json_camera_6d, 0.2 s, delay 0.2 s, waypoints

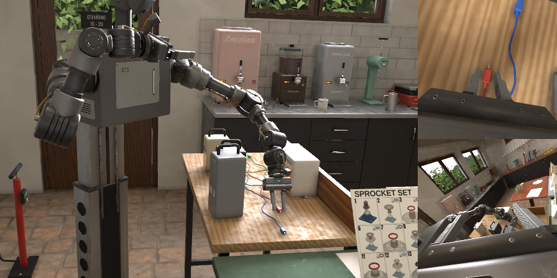R -94 -277 1313, 68 -11 73, 68 48 -56, 110. L 286 281 1772, 5 97 -24, -99 1 -16, 30. Base. Camera 757, 4 -96 -27
{"right": {"position": [-0.094, -0.277, 1.313], "rotation": [0.291, -0.871, -0.396, 0.676, 0.480, -0.559], "gripper": 0.110}, "left": {"position": [0.286, 0.281, 1.772], "rotation": [0.158, -0.244, -0.957, -0.986, 0.005, -0.164], "gripper": 0.030}, "base": [0.000, 0.000, 0.000]}

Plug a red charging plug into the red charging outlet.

{"right": {"position": [-0.094, -0.277, 1.313], "rotation": [0.291, -0.871, -0.397, 0.676, 0.480, -0.559], "gripper": 0.110}, "left": {"position": [0.287, 0.281, 1.772], "rotation": [0.159, -0.244, -0.957, -0.986, 0.008, -0.165], "gripper": 0.000}, "base": [0.000, 0.000, 0.000]}
